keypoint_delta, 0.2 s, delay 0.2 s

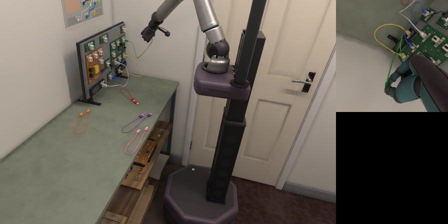R -86 480 1695, 5 33 94, -61 75 -23, 0, tips 15 35 125, 16 53 126, 6 45 63, -10 43 56, -22 42 50. Base. Camera 1667, 4 53 85, 100 -7 0

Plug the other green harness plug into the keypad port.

R494484507477463510488469511t505514496i502486495m500500499r500500500l500500500 B500500500
